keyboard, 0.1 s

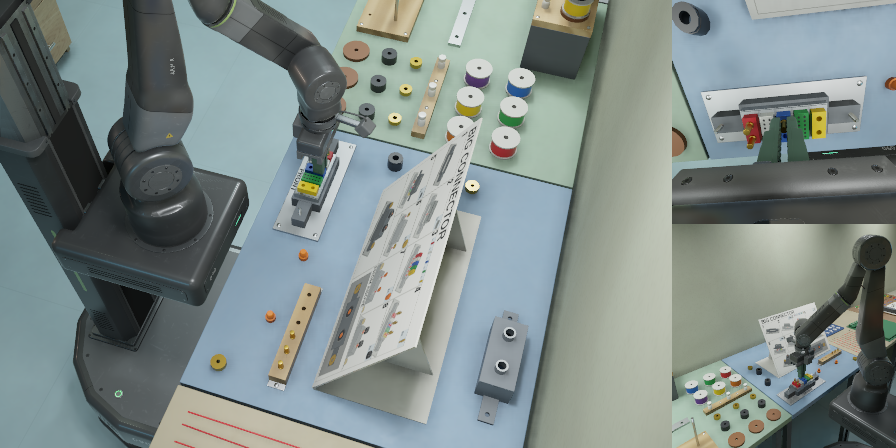R -29 1116 880, 0 100 0, -32 0 -95, 6. Base. Camera 1188, 0 83 56, 100 0 0

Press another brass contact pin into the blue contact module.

> a1 f1 s1 x6
